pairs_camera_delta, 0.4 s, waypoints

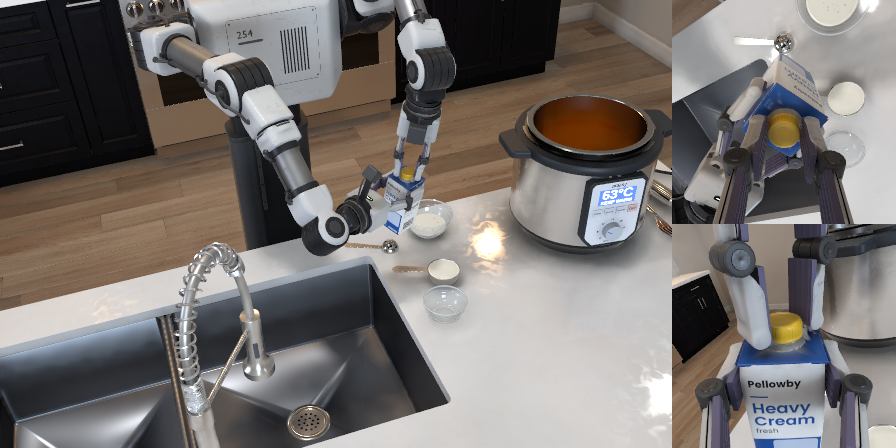R 134 -75 1474, 70 -42 57, 70 54 -46, 53. L 139 -105 1446, -11 73 67, 97 21 -7, 26. Camera 1041, -6 -79 -61

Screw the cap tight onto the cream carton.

R: position x=+0 y=-1 z=+0 rotation rx=+0.2 ry=-0.1 rz=-0.1 grip=-3 | L: position x=+0 y=+0 z=+0 rotation rx=-6.0 ry=+38.1 rz=+34.1 grip=-5
